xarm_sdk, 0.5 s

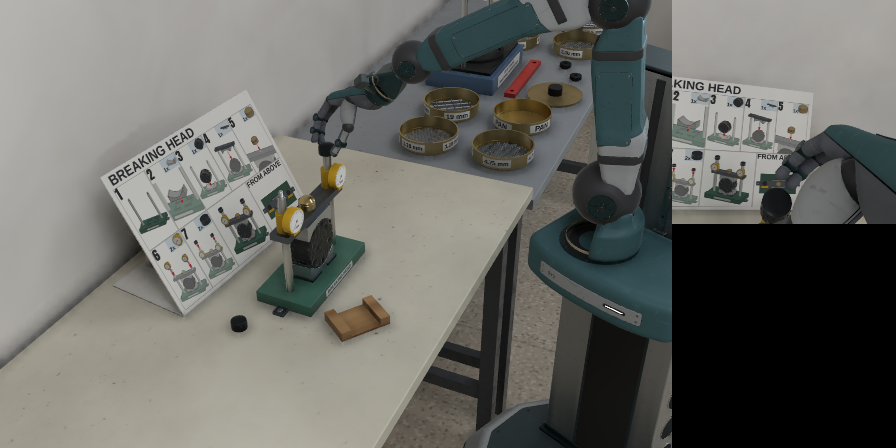R 326 -441 257, 51 -6 -86, -12 -99 0, 46, tips 15 16 124, 21 78 125, 4 78 125. Base. Camera 1176 681 1013, -51 -66 -56, -77 63 -5
arm.set_servo_cartesian([326.4, -440.8, 257.2, -179.9, -31.1, -7.2])
arm.set_gripper_position(411)
arm.move_thumb(15.1, 16.2, 124.4)
arm.move_index(21.2, 77.7, 124.9)
arm.move_middle(4.3, 77.6, 125.1)
base.move(0.0, 0.0, 0.0)

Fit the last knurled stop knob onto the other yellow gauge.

arm.set_servo_cartesian([325.8, -440.7, 296.2, -180.0, -31.1, -7.2])
arm.set_gripper_position(382)
arm.move_thumb(15.2, 17.7, 124.0)
arm.move_index(21.2, 75.5, 125.5)
arm.move_middle(4.3, 75.5, 125.1)
